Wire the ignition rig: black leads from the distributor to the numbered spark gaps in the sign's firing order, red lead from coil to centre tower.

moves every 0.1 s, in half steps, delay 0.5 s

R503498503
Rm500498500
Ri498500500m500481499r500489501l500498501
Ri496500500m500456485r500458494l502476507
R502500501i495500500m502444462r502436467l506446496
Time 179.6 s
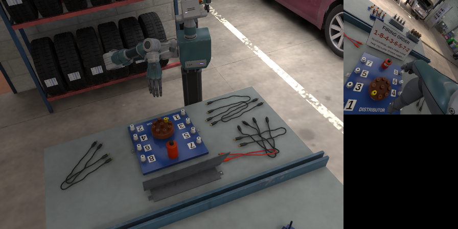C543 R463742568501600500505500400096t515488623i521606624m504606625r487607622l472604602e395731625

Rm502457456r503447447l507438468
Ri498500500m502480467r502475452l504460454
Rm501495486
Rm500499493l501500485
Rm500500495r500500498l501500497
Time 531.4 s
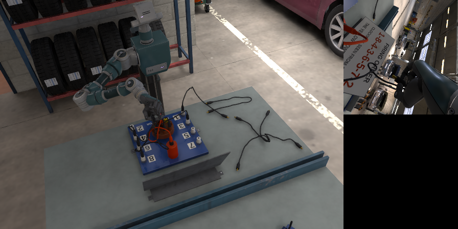C543 R459739504495530405600496493003t520535607i519561608m506546562r490543555l478542551e362750565

B462527500
B473519500
B486510500
Rt500509495i500492496
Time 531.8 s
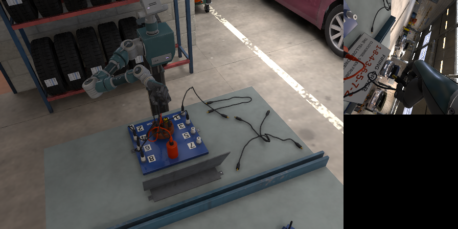C543 R466739530495529404600496494003t520535607i519561608m506546562r490543555l478542551e368750588

Rt500511494i501491495
Rt501512493i502489494
Rt501514492i503488493
Rt501515491i503486492
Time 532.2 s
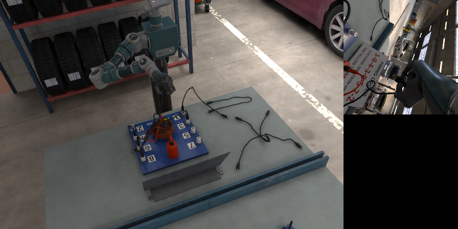C543 R471739548495529404600496494003t520535607i519561608m506546562r490543555l478542551e373750608

Rt501517490i502484491
hold
Ri500484490
hold
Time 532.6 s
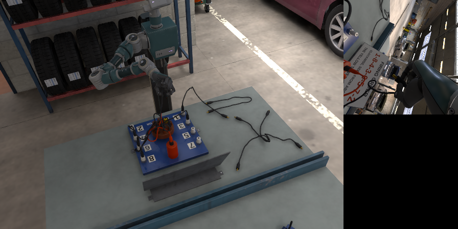C543 R470740546495530405600496494003t520536606i518561608m506546562r490543555l478542551e374750609

hold
hold
hold
hold
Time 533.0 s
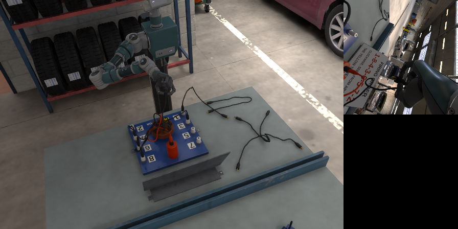C543 R471739547495529404600496494002t519536606i524561608m506546562r490543555l478542551e374750609

hold
hold
hold
R502512516500504502500
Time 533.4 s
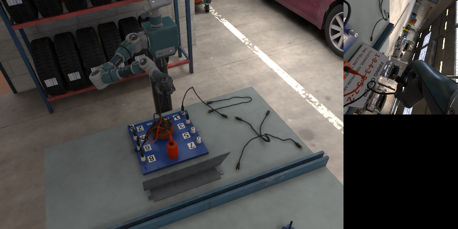C543 R471739547495529404600496494002t519536606i518561607m506546562r490543555l478542551e374750609

R501530529500510502500
R501554543499518504500
R500570549495524505500
R502584549493522504500
R505590544494516501500
R504594540t501515492i503486492
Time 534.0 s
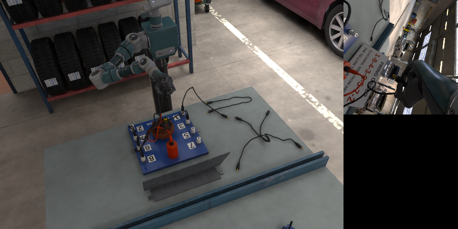C543 R471740548494529405600496493002t519536606i518561607m506546562r490543555l478542551e374750609

R504596538500500500500t501516491i503485491e487540524
R505596536503494497500t501512494i502489494
R505594530505492497500t500507497i499493496
R504584507505494497500i498492496
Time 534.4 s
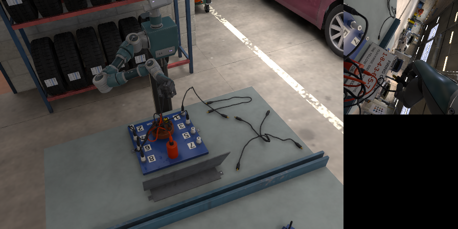C543 R470753556480527406598499479002t519536606i518561607m506546562r490543555l478542551e377759609

R499570482504496499500t501507497i500492496
R496546470i501493496
R495528472
R498510484
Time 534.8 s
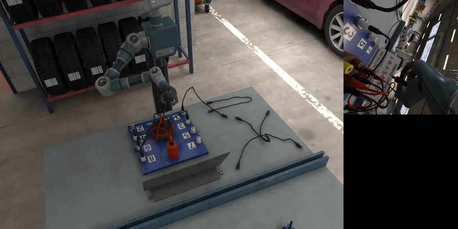C543 R471772563479527406597498478002t519536606i521561608m506546562r490543555l478542551e377768613

R499502496
R500498502
hold
hold
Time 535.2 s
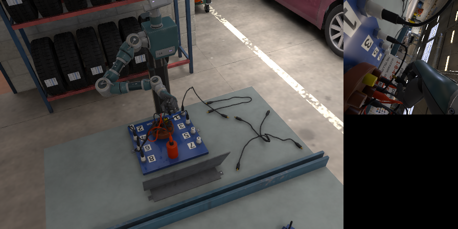C543 R471787561482530406598498480003t519536606i518562608m506546562r490543555l478542551e374773617

hold
hold
R502498501
hold
hold
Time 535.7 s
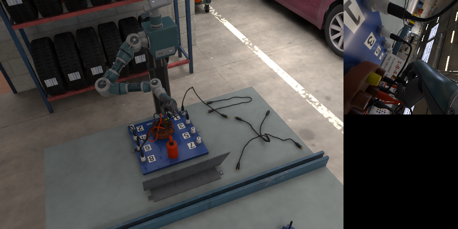C543 R470789559482530406598498481003t519536606i518562607m506546562r490543555l478542551e374773618

hold
R501500504495496503500
R501502504489494507500
R501504504484490510500
R503504503482488511500
R501506504482486511500
R501508506482488511500
R501506506485490508500t499507496i501492497
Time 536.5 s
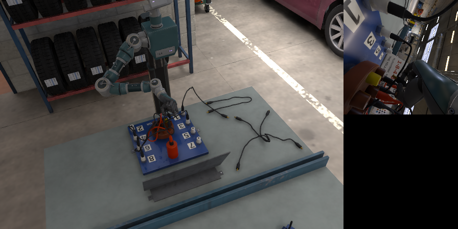C543 R470788558483529406598498481003t519536606i518562607m506546562r490543555l478542551e374773618

R501504504489492507500
hold
hold
hold
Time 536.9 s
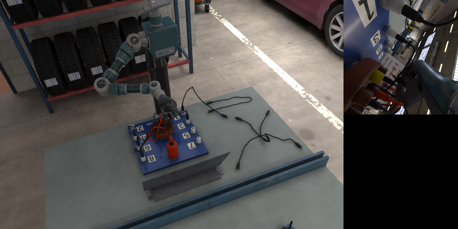C543 R470789558488517402599503489003t519536606i518562607m506546562r490543555l478542551e371772619

R503500503496500499500
R503504503493500496500
R501508504488500495500
R501508504486500493500
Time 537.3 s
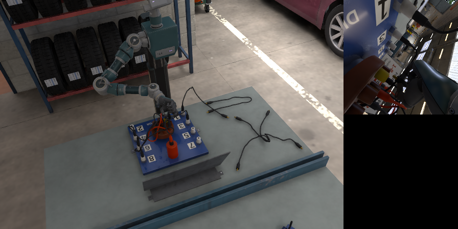C543 R470790559493509401600508494003t518536606i518562608m506546562r490543555l478542551e370772621

R501506504488500495500
R503504503493500496500
R503506503
R503508503
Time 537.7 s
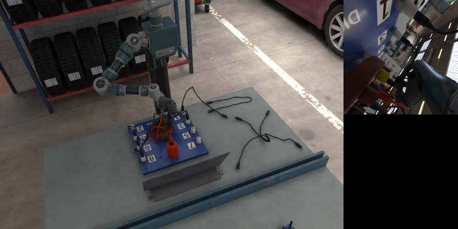C543 R471790559493507400600507494003t518536606i518562608m506546562r490543555l478542551e370773621

R500510502
R500510502
R501508504
hold
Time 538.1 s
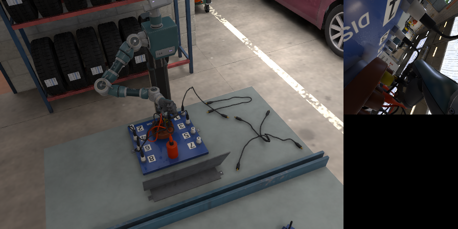C543 R470792559493500400600502493003t518536606i518562608m506546562r490543555l478542551e370777623

Rt502509495i502490495
Rt502511494i502489494
Rt502513493i503487493
R501504504t502515491i503485491
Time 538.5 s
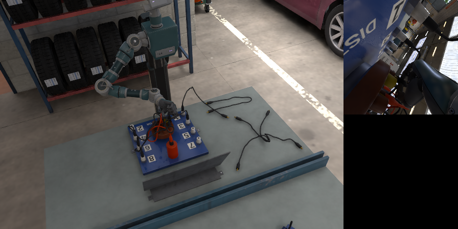C543 R471794559493499400600502493003t518536606i518562608m506546562r490543555l478542551e370778624

R499506504t503517490i504483490e498496499
R495512505e494496501
R491518506e491498506
R489524507
R492528508
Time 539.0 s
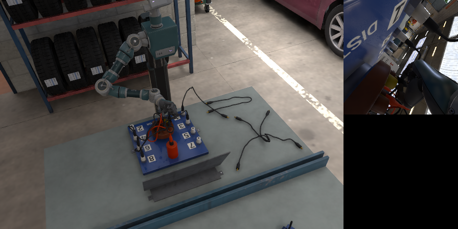C543 R471794559493499400600502493003t517536606i518562608m506546562r490543555l478542551e371778624

R495524505
R499526502
R496524501
R494524500
